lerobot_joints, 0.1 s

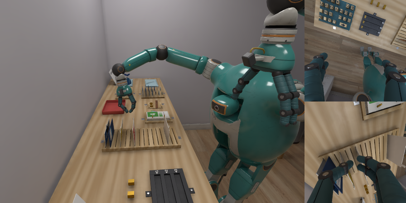R joints 110 67 -110 70 -47 77 43, 539 -305 147, -14 26 -96, -86 45 25, 7, tips 0 -13 145, 12 12 146, -12 12 146. L joints 11 140 27 104 -36 94 -57, 328 292 406, 0 0 -100, 0 -100 0, 126, tips 0 75 145, 12 -74 147, -12 -74 147. Torso joints 465. Base. Camera 707 560 580, -31 -86 -40, -94 34 0
{"right_j1.pos": 110.1, "right_j2.pos": 66.8, "right_j3.pos": -109.8, "right_j4.pos": 70.0, "right_j5.pos": -46.6, "right_j6.pos": 76.6, "right_j7.pos": 42.7, "right_grip.pos": 6, "right_thumb_x.pos": 0.0, "right_thumb_y.pos": -12.9, "right_thumb_z.pos": 145.0, "right_index_x.pos": 11.5, "right_index_y.pos": 11.8, "right_index_z.pos": 146.4, "right_middle_x.pos": -11.5, "right_middle_y.pos": 11.5, "right_middle_z.pos": 146.2, "left_j1.pos": 11.3, "left_j2.pos": 140.4, "left_j3.pos": 27.2, "left_j4.pos": 103.8, "left_j5.pos": -36.1, "left_j6.pos": 94.2, "left_j7.pos": -57.1, "left_grip.pos": 100, "left_thumb_x.pos": 0.0, "left_thumb_y.pos": 75.1, "left_thumb_z.pos": 145.4, "left_index_x.pos": 11.5, "left_index_y.pos": -74.1, "left_index_z.pos": 146.5, "left_middle_x.pos": -11.5, "left_middle_y.pos": -74.1, "left_middle_z.pos": 146.5, "t1.pos": 465.3, "forward.pos": 0.0, "left.pos": 0.0, "turn_left.pos": 0.0}

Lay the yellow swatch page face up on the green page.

{"right_j1.pos": 112.9, "right_j2.pos": 58.7, "right_j3.pos": -111.0, "right_j4.pos": 68.1, "right_j5.pos": -54.5, "right_j6.pos": 74.5, "right_j7.pos": 42.8, "right_grip.pos": 6, "right_thumb_x.pos": 0.0, "right_thumb_y.pos": -12.4, "right_thumb_z.pos": 145.0, "right_index_x.pos": 11.5, "right_index_y.pos": 11.9, "right_index_z.pos": 146.4, "right_middle_x.pos": -11.5, "right_middle_y.pos": 11.6, "right_middle_z.pos": 146.2, "left_j1.pos": 11.4, "left_j2.pos": 140.4, "left_j3.pos": 27.2, "left_j4.pos": 103.8, "left_j5.pos": -36.1, "left_j6.pos": 94.3, "left_j7.pos": -57.0, "left_grip.pos": 100, "left_thumb_x.pos": 0.0, "left_thumb_y.pos": 75.1, "left_thumb_z.pos": 145.4, "left_index_x.pos": 11.5, "left_index_y.pos": -74.1, "left_index_z.pos": 146.5, "left_middle_x.pos": -11.5, "left_middle_y.pos": -74.1, "left_middle_z.pos": 146.5, "t1.pos": 465.2, "forward.pos": 0.0, "left.pos": -0.2, "turn_left.pos": 0.0}
